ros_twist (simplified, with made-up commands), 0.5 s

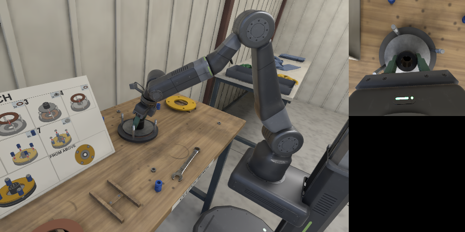R 591 248 47, 30 7 -95, 23 -97 0, 50. Base. Camera 71 816 536, 45 -75 -49, -81 -57 13

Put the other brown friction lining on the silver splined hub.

twist: {linear: {x: 0.002, y: 0.001, z: 0.002}, angular: {x: 0.00, y: 0.00, z: 0.00}}
gripper: {position: 0.060}
cmd_vel: {linear: {x: 0.000, y: 0.000}, angular: {z: 0.000}}
